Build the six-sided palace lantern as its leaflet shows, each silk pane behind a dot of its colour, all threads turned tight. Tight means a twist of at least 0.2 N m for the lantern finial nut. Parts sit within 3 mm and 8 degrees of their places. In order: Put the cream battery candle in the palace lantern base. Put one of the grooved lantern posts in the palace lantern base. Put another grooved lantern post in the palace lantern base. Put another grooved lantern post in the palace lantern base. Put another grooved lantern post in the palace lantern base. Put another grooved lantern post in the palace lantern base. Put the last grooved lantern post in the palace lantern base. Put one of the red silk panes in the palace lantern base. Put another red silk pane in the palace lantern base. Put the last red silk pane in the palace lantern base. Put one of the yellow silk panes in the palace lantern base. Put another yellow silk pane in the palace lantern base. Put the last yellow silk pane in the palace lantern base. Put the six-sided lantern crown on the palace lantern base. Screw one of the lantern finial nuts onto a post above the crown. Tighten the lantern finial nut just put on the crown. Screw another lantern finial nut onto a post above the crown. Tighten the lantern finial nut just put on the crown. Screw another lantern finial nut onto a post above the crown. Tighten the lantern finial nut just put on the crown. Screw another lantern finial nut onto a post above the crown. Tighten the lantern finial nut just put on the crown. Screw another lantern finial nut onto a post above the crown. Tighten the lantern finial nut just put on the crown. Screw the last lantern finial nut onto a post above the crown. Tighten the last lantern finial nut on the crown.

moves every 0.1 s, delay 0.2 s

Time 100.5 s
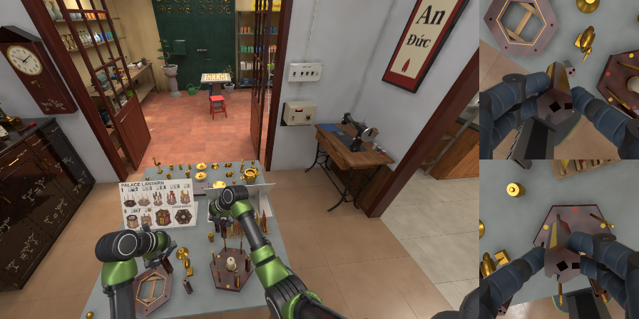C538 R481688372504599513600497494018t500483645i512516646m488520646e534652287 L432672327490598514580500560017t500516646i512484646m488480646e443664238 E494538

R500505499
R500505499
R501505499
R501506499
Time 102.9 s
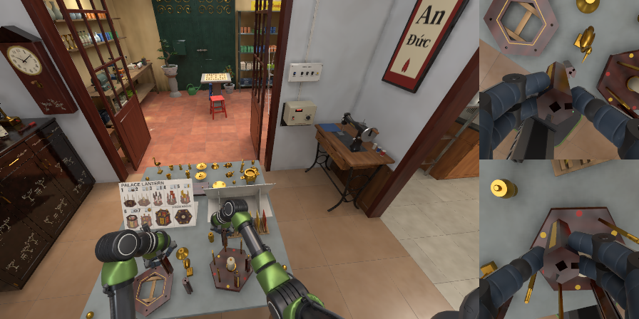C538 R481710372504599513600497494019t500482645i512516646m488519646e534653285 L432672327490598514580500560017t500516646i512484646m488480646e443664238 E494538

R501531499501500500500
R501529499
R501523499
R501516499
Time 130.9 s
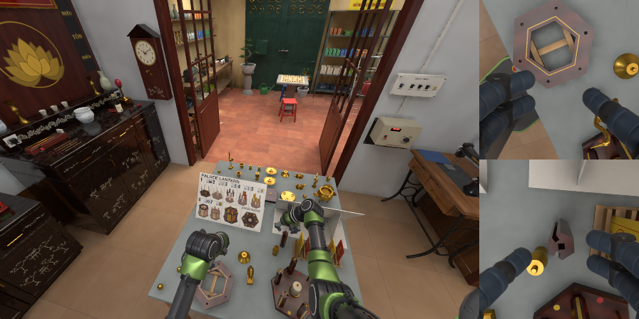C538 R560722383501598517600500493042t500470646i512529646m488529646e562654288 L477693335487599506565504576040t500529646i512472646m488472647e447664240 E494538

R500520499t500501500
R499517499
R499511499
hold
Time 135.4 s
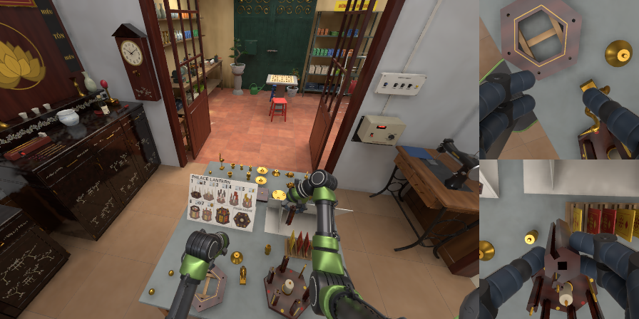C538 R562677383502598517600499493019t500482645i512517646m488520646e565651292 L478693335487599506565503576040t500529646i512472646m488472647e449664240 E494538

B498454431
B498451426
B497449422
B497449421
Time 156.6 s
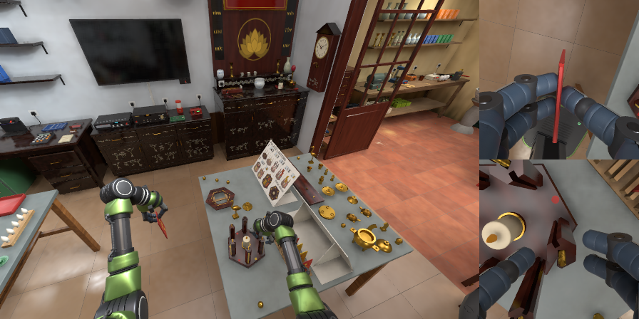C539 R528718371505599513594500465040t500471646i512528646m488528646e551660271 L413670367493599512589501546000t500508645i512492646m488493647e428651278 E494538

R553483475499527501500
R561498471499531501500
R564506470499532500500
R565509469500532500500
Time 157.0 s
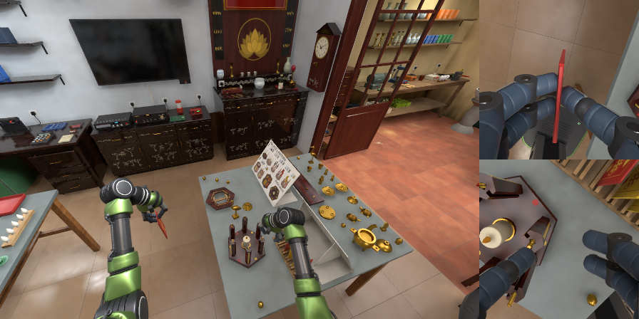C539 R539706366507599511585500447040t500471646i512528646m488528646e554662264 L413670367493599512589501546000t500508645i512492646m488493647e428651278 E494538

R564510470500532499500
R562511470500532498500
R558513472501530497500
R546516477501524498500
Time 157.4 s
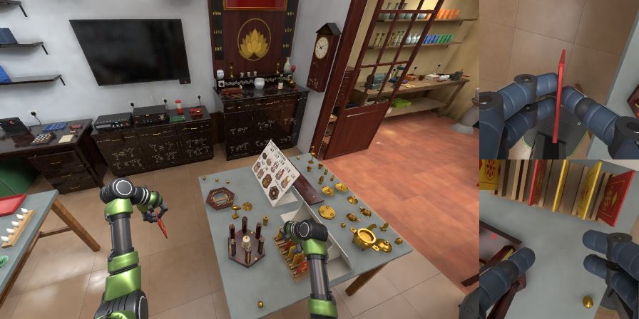C538 R564709355510599507555501416040t500471646i512528646m488528646e555664250 L413670367493599512589501546000t500508645i512492646m488493647e428651278 E494538

R529520485501515498500
R514518493
R505512497
R501505499
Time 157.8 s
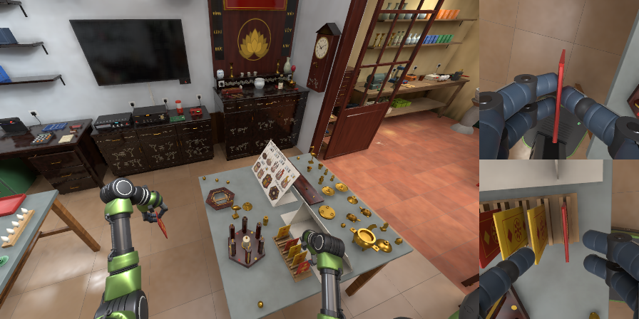C538 R579715348513599505531501405040t500471646i512528646m488528646e554664245 L413670367493599512589501546000t500508645i512492646m488493647e428651278 E494538

hold
hold
hold
R500507499500499500500t500509500i500492500m500492500
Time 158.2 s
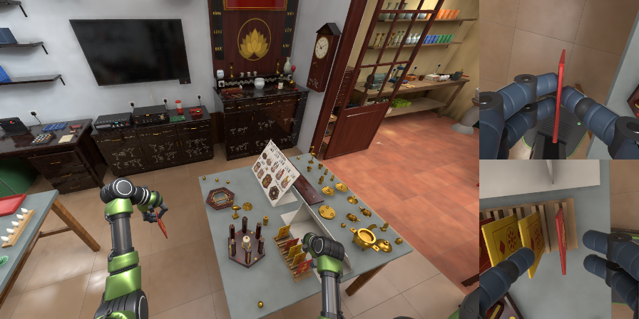C539 R580717347514599505530500405040t500471646i512528646m488528646e554664244 L413670367493599512589501546000t500508645i512492646m488493647e428651278 E494538

R500516499500497501500t500512500i500489500m500488500
R500523499t500502500i500499500m500499500
R500524499t500506498i500496499m500495499
R500522499t500502500i500498500m500499500
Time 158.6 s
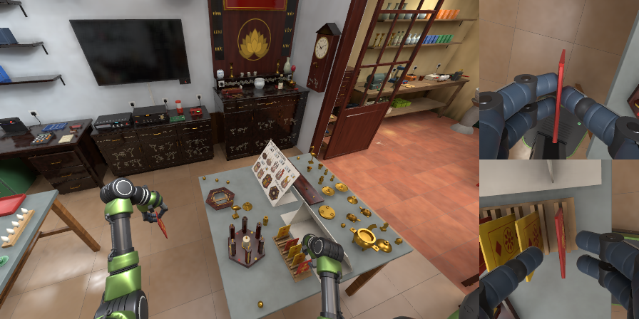C538 R579721347513599505532500405024t500479646i512521646m488520647e554664245 L413670367493599512589501546000t500508645i512492646m488493647e428651278 E494538

R500519499t500506498i500495499m500495499
R500512499t500509497i500493498m500493498
Rt500499500i500501500m500501500
Rt500502500i500499500m500498500
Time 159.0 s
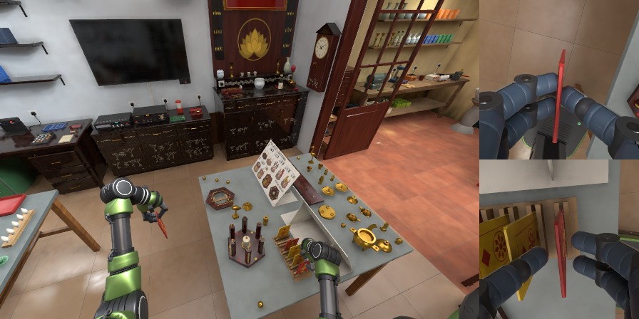C539 R579728347513599505532500405015t500485644i512517645m488517645e554664245 L413670367493599512589501546000t500508645i512492646m488493647e428651278 E494538

Rt500497502i500500501m500500501
Rt500501500i500499500m500499500
Rt500500501i500499501m500499501
Rt500503501i500497501m500497501
Rm500496501
Rt500504500i500495500m500495500
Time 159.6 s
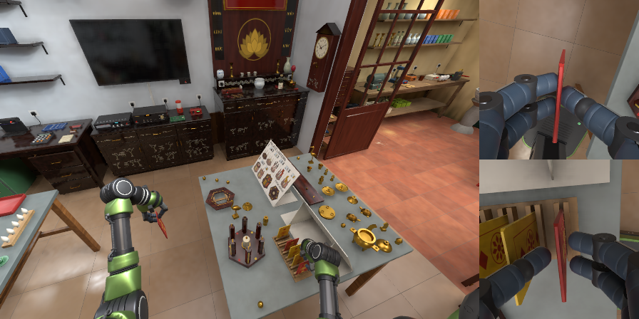C538 R579729347513599505533501405013t500485645i512516646m488515647e554664245 L413670367493599512589501546000t500508645i512492646m488493647e428651278 E494538

Rt500505500i500495500m500494500
Rt500505500i500495500m500494500
Rt500504500i500495500m500494500
Rt500499500i500495500m500499499
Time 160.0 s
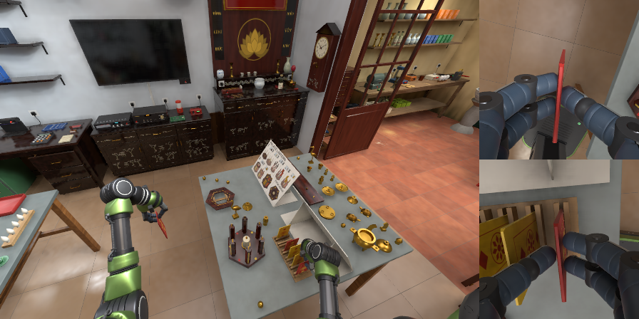C538 R579729347513599505533501405003t500490645i512510647m488510647e554664245 L413670367493599512589501546000t500508645i512492646m488493647e428651278 E494538

Rt500502499i500499499m500497498
Rt500508496i500496497m500493497
Rt500515493i500492496m500489496
Rt500517492i500489495m500487495
Ri500489495m500487494
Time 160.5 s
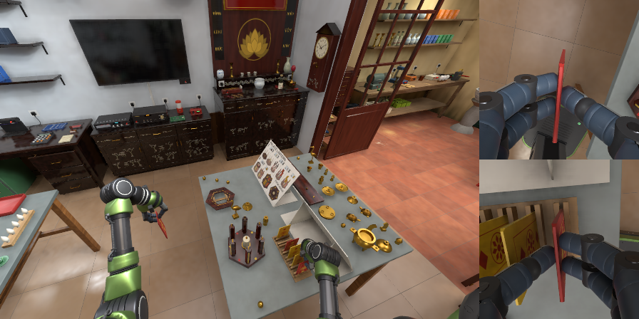C538 R579729347513599505533500405001t500490645i512508646m488508647e554664245 L413670367493599512589501546000t500508645i512492646m488493647e428651278 E494538

Rt500515493
R500499499
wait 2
R500489499
R500477499
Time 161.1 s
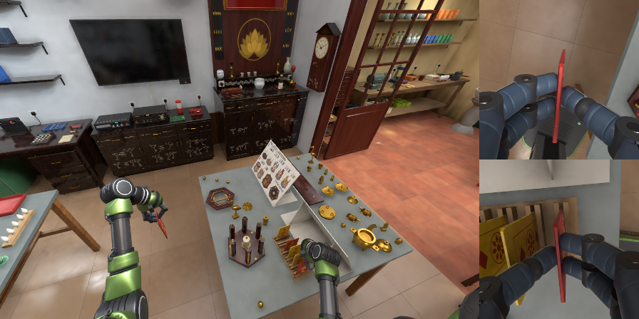C538 R579729347513599505533500405000t500492645i512508646m488508647e554664245 L413670367493599512589501546000t500508645i512492646m488493647e428651278 E494538

R500461499
R500449499
R499439499500499500500
R498434498499497499500
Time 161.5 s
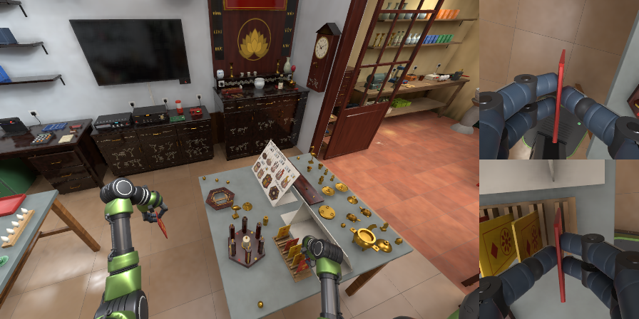C539 R579718347513599505533501405000t500492645i512508646m488508647e554664245 L413670367493599512589501546000t500508645i512492646m488493647e428651278 E494538

R491433499496491498500
R483435501492483497500
R470446510491474497500
R460459519491467497500
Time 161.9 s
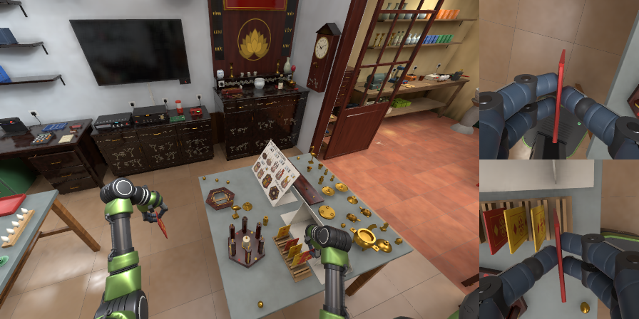C538 R577695347515599503541497409000t500492645i512508646m488508647e555664250 L413670367493599512589501546000t500508645i512492646m488493647e428651278 E494538

R451472529493463499500 Lt500487495i500514493
R447479536495462500500
R445483541497461501500
R444486543499461502500
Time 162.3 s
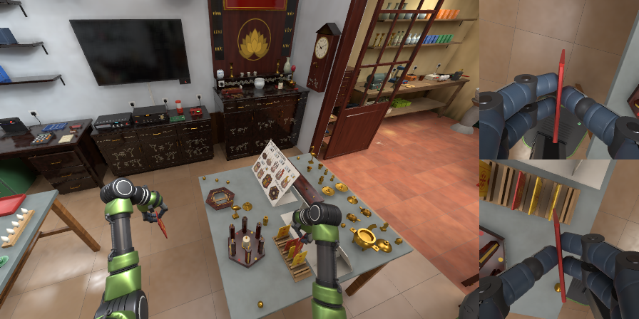C539 R564684354517599501570488430000t500492645i512508646m488508647e556663261 L413670367493599512589501546000t500508646i512492646m488493647e428651278 E494538

R443488543500461502500
R443490543501461503500
R444496541503463503500
R449503537504467503500
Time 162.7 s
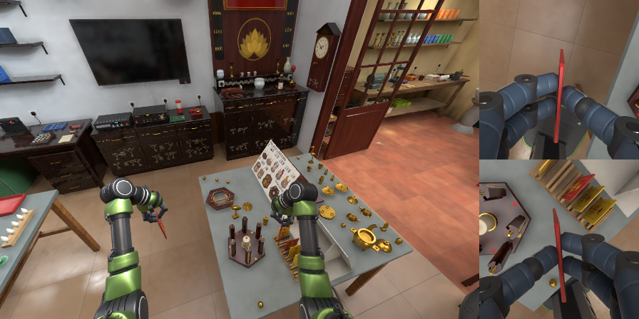C539 R544679369515599506594488469000t500492645i512508646m488508647e554658279 L413670367493599512589501546000t500508646i512492646m488493647e428651278 E494538

R463513525503476502500
R479519513
R493516504501495501500
R499509500
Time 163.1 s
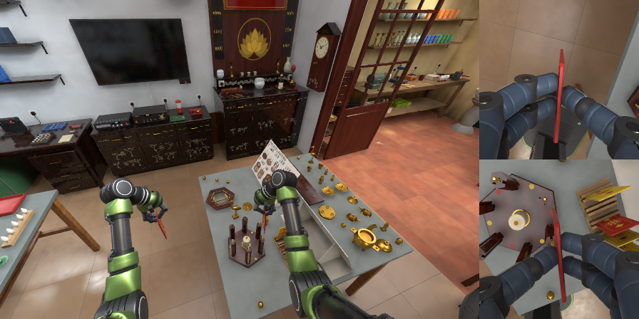C539 R528682381509599513599491506000t500492645i512508646m488508647e549651292 L413670366493599512589501546000t500508646i512492646m488493647e428651277 E494538

hold
hold
hold
R500505500500499501500
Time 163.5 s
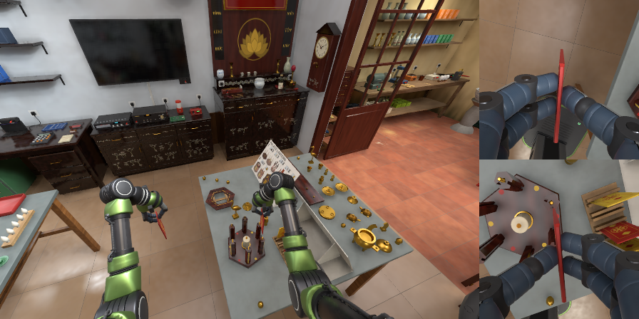C539 R527685382508599514599491507000t500492645i512508646m488508647e549651292 L413670366493599512589501546000t500508646i512492646m488493647e428651277 E494538

R501511500499499502500
R501516500
R501517499499499501500
R501512499
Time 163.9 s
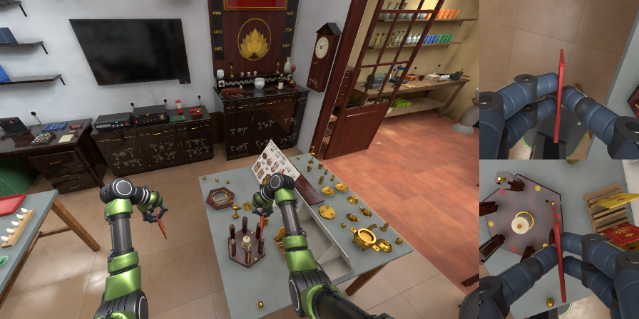C539 R527688382506599513599493508000t500492645i512508646m488508647e550651292 L413670367493599512589501546000t500508646i512492646m488493647e428651277 E494538

hold
hold
hold
hold
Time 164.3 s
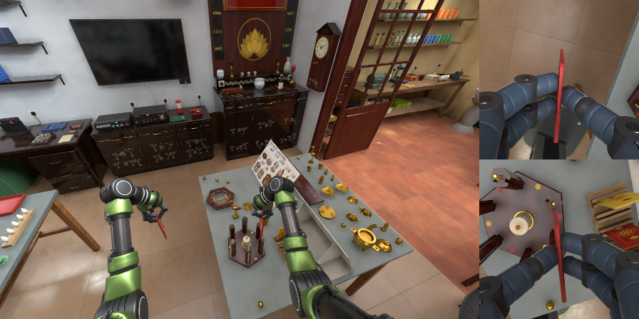C539 R527691383506599513599493509000t500492645i512508646m488508647e550651292 L413670367493599512589501546000t500508646i512492646m488493647e428651277 E494538

R501501499500501500500
R501504499
R501506498
R500506498 Lt500486493m500514493
R500506499
R500505499
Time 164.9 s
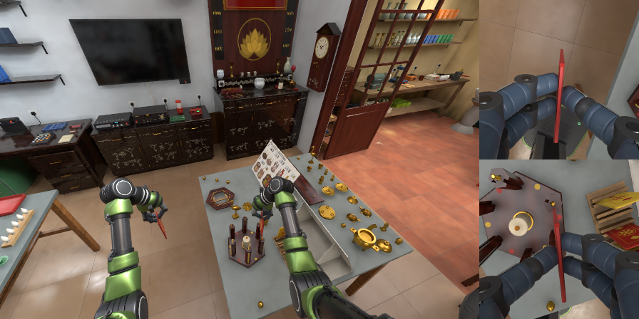C539 R527692382506599513599493508000t500492645i512508646m488508647e550651292 L413670366493599512589501546000t500508646i512492646m488493647e428651277 E494538

R500506499
R501505499
hold
R501501499
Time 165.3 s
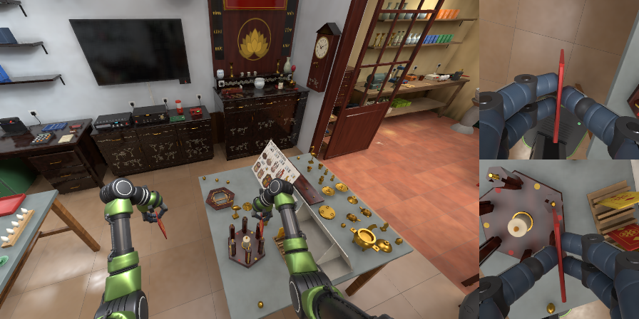C539 R527695382506599513599493508000t500492645i512508646m488508647e550652291 L413670367493599512589501546000t500508645i512492646m488493647e428651277 E494538

hold
hold
hold
R500509498
R500519498
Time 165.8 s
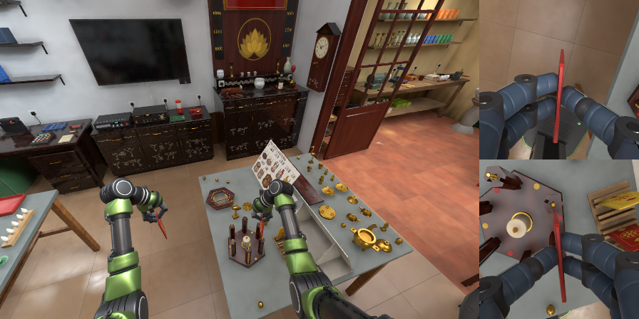C539 R527696383506599513599493508000t500492645i512508646m488508647e550652291 L413670367493599512589501546000t500508645i512492646m488493647e428651277 E494538

R500528498
R500530499
R501531499
R501532499
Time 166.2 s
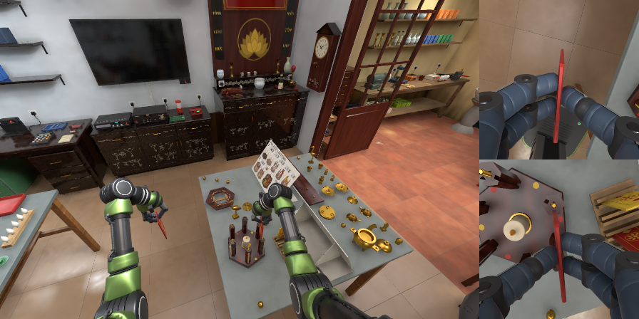C539 R527703382506599513599493508000t500492645i512508646m488508647e550652291 L413670367493599512589501546000t500508645i512492646m488493647e428651277 E494538

R501532498
R500532498
R500530498
R500528499
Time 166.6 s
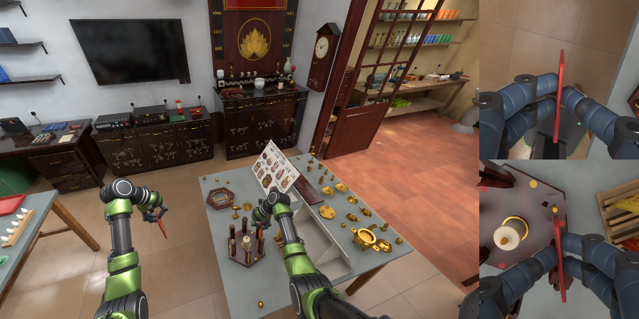C539 R527714382506599512599493508000t500492645i512508646m488508647e550652290 L413670367493599512589501546000t500508645i512492646m488493647e428651277 E494538

R500522499
R501515499
R501507499
hold
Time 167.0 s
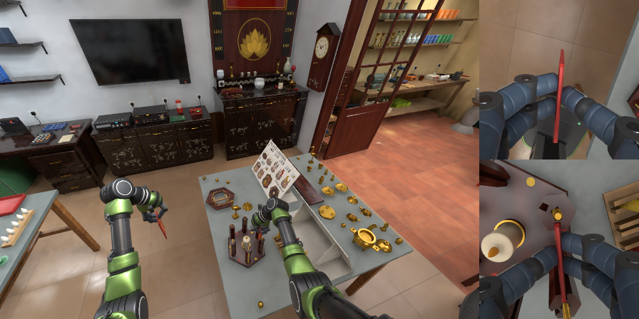C539 R527724382506599513599493508000t500492645i512508646m488508647e550652292 L413670366493599512589501546000t500508645i512492646m488493647e428651277 E494538

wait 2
Rt500507497i500494498m500493497
R500499499t500501500i500499500m500499500
Rt500498500i500501500m500501500
Rt500497500i500503500m500503500
Rt500497499i500504499m500504499
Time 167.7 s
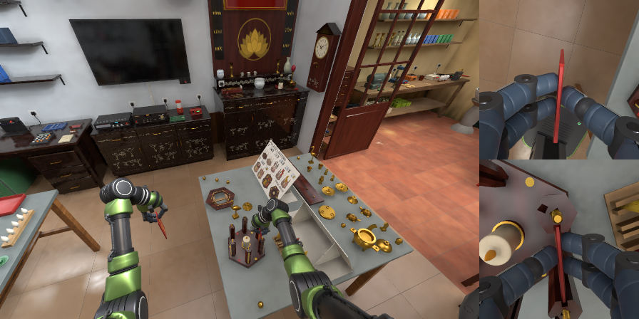C539 R527725382506599513599493508000t500492645i512509647m488508647e550651292 L413670367493599512589501546000t500508645i512492646m488493647e428651277 E494538

Rt500494500i500506500m500507500
hold
Rt500496501m500503500
hold
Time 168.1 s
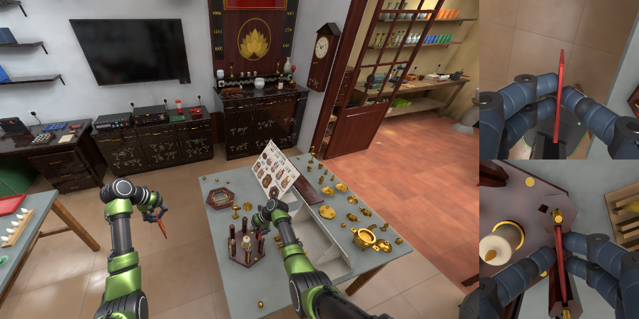C539 R527725382506599513599493508011t500486645i512514646m488514647e550651292 L413670367493599512589501546000t500508645i512492646m488493647e428651277 E494538

hold
Rt500499500
R500498499
R500492499
R500483499
R501471498
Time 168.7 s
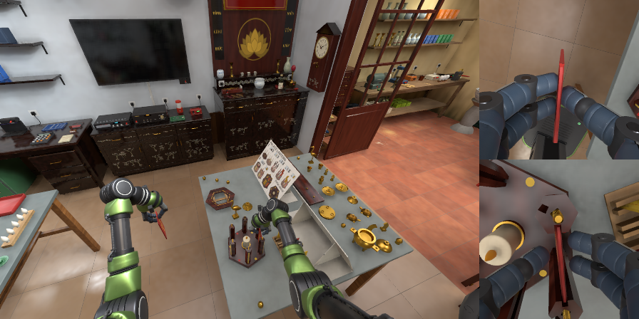C539 R527725382506599513599493508016t500483645i512516647m488516647e550651292 L413670367493599512589501546000t500508645i512492646m488493647e428651277 E494538

R501459499500501500500
R507457498500506500500
R518464496499516500500
R529478494499526501500
